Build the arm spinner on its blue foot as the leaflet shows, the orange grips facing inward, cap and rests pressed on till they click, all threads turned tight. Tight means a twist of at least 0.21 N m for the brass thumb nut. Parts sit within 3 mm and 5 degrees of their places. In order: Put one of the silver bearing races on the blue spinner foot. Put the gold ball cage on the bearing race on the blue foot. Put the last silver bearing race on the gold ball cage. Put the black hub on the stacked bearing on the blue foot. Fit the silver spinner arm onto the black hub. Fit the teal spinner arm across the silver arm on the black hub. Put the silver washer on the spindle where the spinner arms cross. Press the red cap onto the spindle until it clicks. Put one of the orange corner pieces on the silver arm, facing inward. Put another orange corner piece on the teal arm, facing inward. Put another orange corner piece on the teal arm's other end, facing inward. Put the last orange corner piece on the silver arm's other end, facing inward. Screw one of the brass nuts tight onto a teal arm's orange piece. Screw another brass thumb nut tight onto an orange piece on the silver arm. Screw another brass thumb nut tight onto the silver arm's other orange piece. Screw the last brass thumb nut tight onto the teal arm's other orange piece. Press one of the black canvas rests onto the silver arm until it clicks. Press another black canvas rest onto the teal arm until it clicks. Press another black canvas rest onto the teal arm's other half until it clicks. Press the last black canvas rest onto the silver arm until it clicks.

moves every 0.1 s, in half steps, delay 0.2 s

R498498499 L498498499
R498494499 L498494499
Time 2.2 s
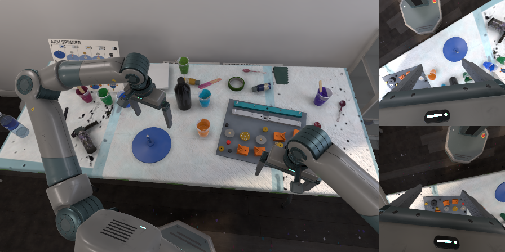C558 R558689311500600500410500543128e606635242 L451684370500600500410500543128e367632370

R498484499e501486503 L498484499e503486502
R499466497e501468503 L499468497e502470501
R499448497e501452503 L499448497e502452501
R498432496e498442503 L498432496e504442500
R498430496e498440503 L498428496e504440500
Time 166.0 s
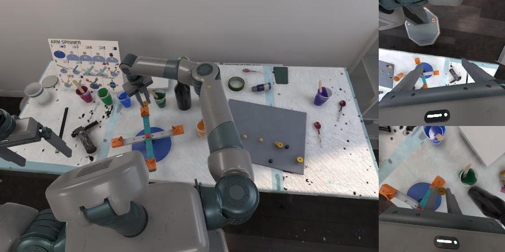C558 R422735427500600499577500564026e498657392 L380653319500600500402500481128e306605284

hold
R501500498
hold
hold
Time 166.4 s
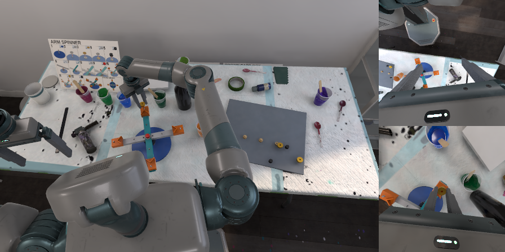C558 R420737428500600500577500564026e496658392 L380653319500600500402500481128e306605284

hold
hold
R507498497
hold
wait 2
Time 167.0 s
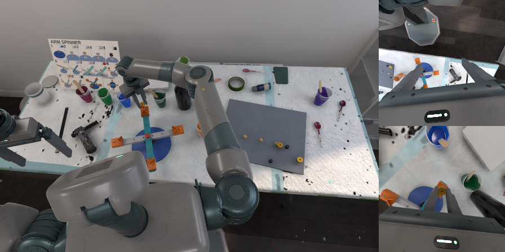C558 R420738427500600500577500564026e497658392 L380653319500600500402500481128e306605284

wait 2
R501502498
R501504498
R502510497
R504512498
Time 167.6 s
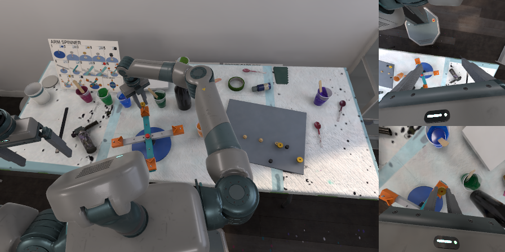C558 R420738427500600500577500564026e497659392 L380653319500600500402500481128e306605284

R504512498
R503510499
R503508499
hold
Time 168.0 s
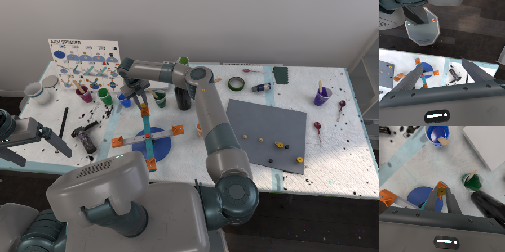C558 R420740427500600500577500564026e497660392 L380653319500600500402500481128e306605284

hold
hold
hold
hold
R501498498502506501500
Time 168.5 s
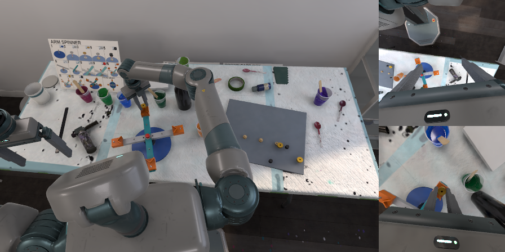C558 R420741427500600500577500564026e496661391 L380653319500600500402500481128e306605284

R501498498502542501500
R502498497500586500500e494500499
R502498497500620500500
R504498498500638500500
R503498499500642500500e494502499
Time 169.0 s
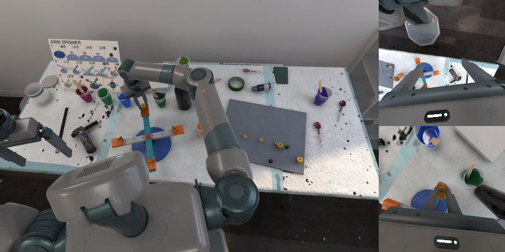C558 R420741427500600500594500535026e497660391 L380653319500600500402500481128e306605284

R503498499500646500500
R503498499500646500500
R501498498502646501500e496500500
R501498498502646501500
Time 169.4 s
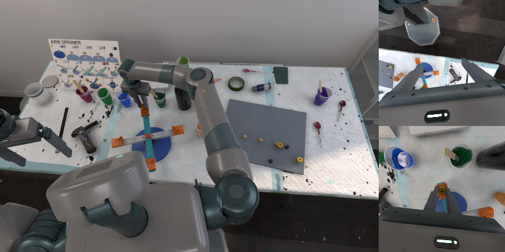C558 R420741427500600500595500469025e497661391 L380653319500600500402500481128e306605284

R502498497500646500500
R502498497500646500500e494502499
R504498498500646500500
R504498498500646500500
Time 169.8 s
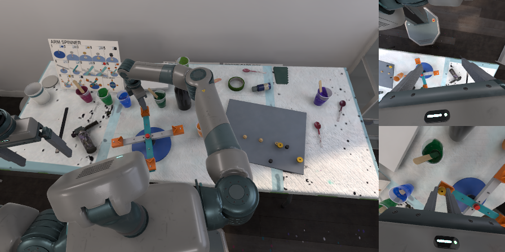C558 R420741428500600500537500407025e497661391 L380653319500600500402500481128e306606284

R504500498500646500500e494502499
R502500497500646500500
R502500497500646500500
R502498497500646500500e494502499
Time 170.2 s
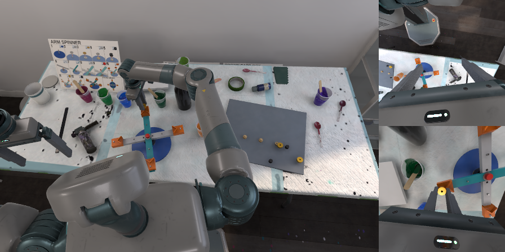C558 R420741428500600500461500408025e497661391 L380653319500600500402500481128e306605284

R502498497500646500500
R503498495500646500500
R503500495500646500500e494502499
R503500495500646500500
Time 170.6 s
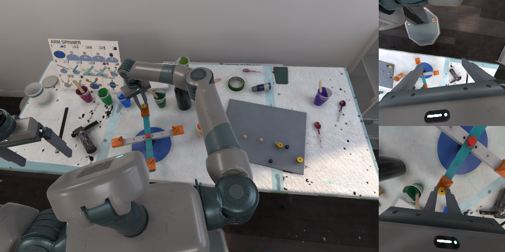C558 R420741428500600500408500461025e497661391 L380653319500600500402500481128e306606284

R503500495500646500500
R502500497500646500500e492502498
R500500496500646500500
R500498496500646500500
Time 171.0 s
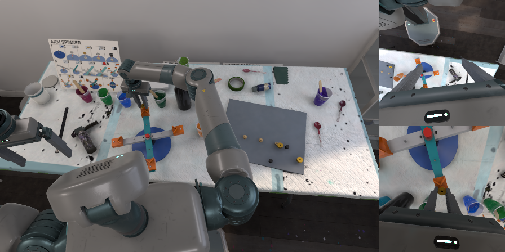C558 R420741428500600500407500537025e497661391 L380653319500600500402500481128e306605284

R500498496500646500500e492504498
R502498497499646502500
R502498497499640502500e496500500
R504498498500604500500
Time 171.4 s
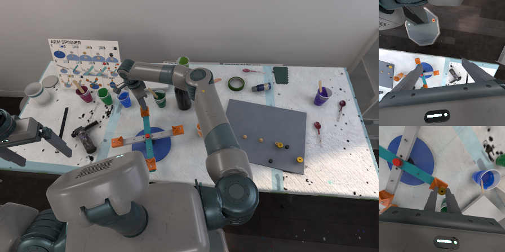C558 R420741428501600500451500587025e496661391 L380653319500600500402500481128e305605284

R504498498500562500513
hold
hold
hold
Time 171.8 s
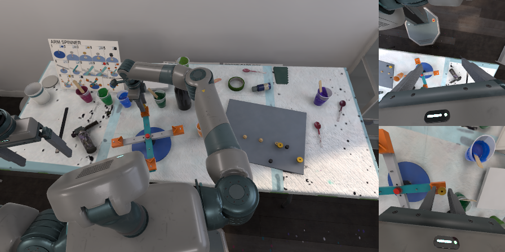C558 R420742427500600500503500600038e496661391 L380653319500600500402500481128e306606284

R503498499500494500500
R501498498500454500500
R501498498500410500500
R502498497500374500500e497502498
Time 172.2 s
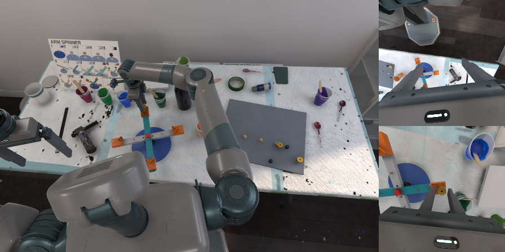C558 R420742427500600500500500600038e496661391 L380653319500600500402500481128e306606284

R504498498500356500500
R504498498500350500500
R503498499500348500500e494500499
R501498498500348500500
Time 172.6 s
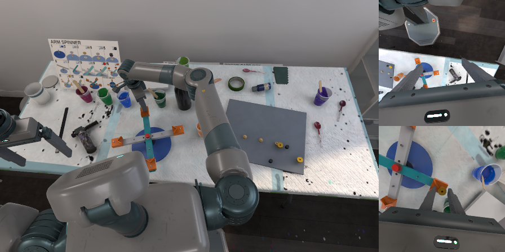C558 R420742427500600500436500577038e497661391 L380653319500600500402500481128e306605284

R501498498500346500500
R501498498500346500500e494500499
R504498498500346500500
R503498499500348500500
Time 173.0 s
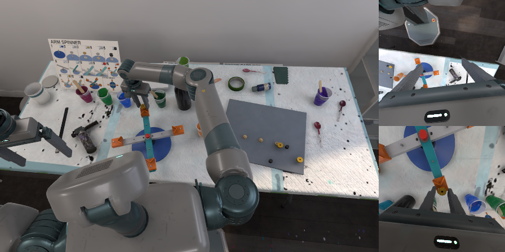C558 R420742427500600500400500506038e497661391 L380653319500600500402500481128e306605284

R503498499500348500500e494500499
R503498499500348500500
R502498497500346500500
R502498497500346500500
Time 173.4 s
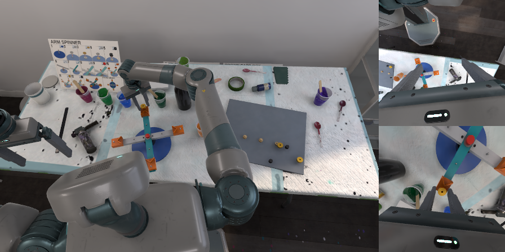C558 R420742427500600500427500431038e497661391 L380653319500600500402500481128e306605284

R502498497500346500500e494502499
R503498499500346500500
R503498499500348500500
R503496499500348500500e494498499
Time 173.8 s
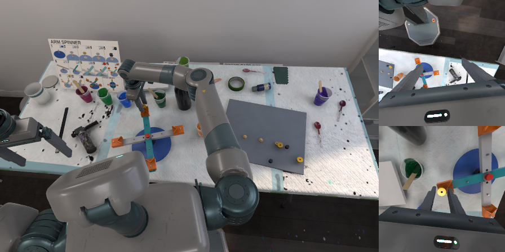C558 R420742427500600500501500400038e497661391 L380653319500600500402500481128e306605284

R502498497500348500500
R501496498500346500500
R501498498500346500500e495500497
R501498498500346500500
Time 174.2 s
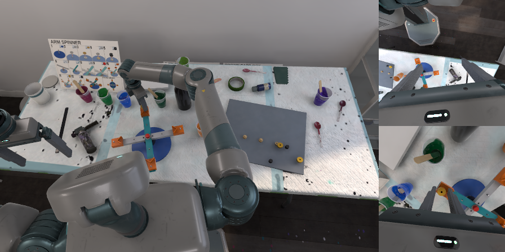C558 R420742427500600500566500425038e497661391 L380653319500600500402500481128e306606284

R504498498502346501500
R504498498499346502500e498500499
R504498498499346502500
R503498499500348500500
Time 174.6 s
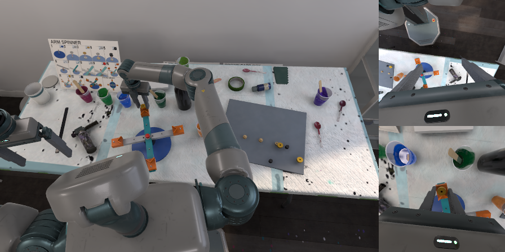C558 R420742427500600500600500507038e497661391 L380653319500600500402500481128e305605284

R501498498500354500500
R501498498500392500500e492502498
hold
hold
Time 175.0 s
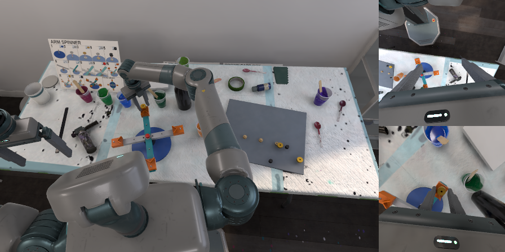C558 R420742427500600500572500569038e496661391 L380653319500600500402500481128e306605284

hold
hold
hold
R501496498500500500462
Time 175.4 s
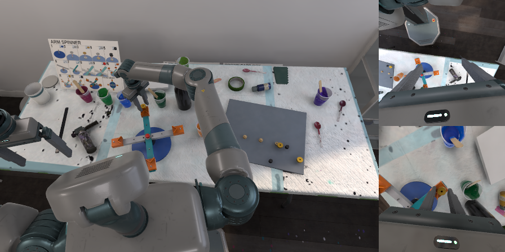C558 R420742427500600500558500582038e496661391 L380653319500600500402500481128e305605284

R501496498502506501500
R501496498502544501500
R501496498502590501500e496500500
R502496497500626500500
R502498497500644500500
